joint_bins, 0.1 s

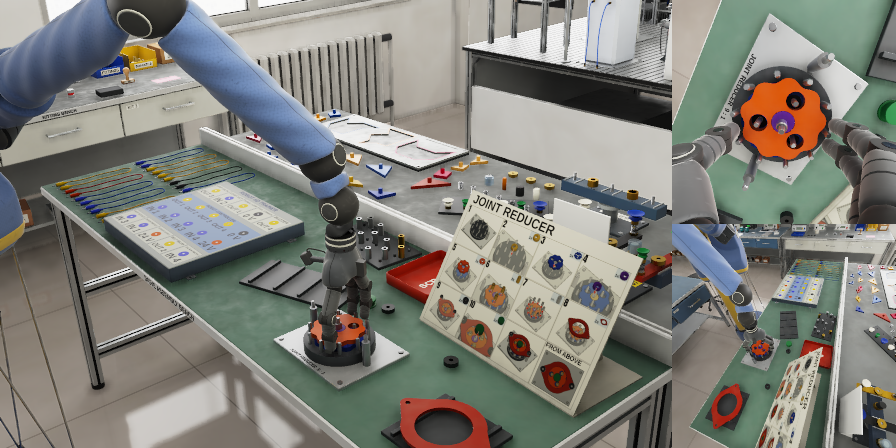R joints 31 124 -88 101 -34 19 85, 129 -952 60, 1 1 -100, 99 -11 1, 114, tips 0 -70 176, 15 68 178, -15 64 178. Torso joints 693. Base. Camera -1157 -1422 905, 85 32 -41, 32 -94 -6

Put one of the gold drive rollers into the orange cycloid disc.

128 128 128 128 128 128 128 188 128 129 128 128 128 128 128 128 128 128 128 128 128
